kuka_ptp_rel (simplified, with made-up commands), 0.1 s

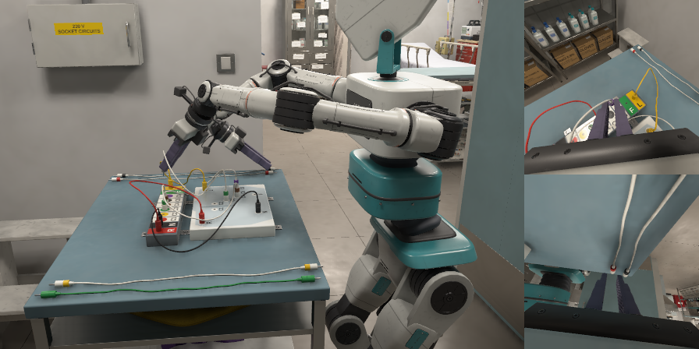R joints 106 45 -133 75 -50 111 -157, 339 -358 39, -77 4 -64, -5 -100 0, 23. L joints 103 4 -98 66 -97 56 -141, 649 -98 135, 52 -33 -79, -50 -87 3, 13. Torso joints 333. Base. Camera 530 1158 523, -11 -94 -32, -99 12 -2

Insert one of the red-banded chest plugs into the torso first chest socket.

L: PTP_REL {A1 -1.32, A2 -1.11, A3 -0.91, A4 -0.67, A5 -1.02, A6 -0.88, A7 0.51}
L: GRIP(0.0)
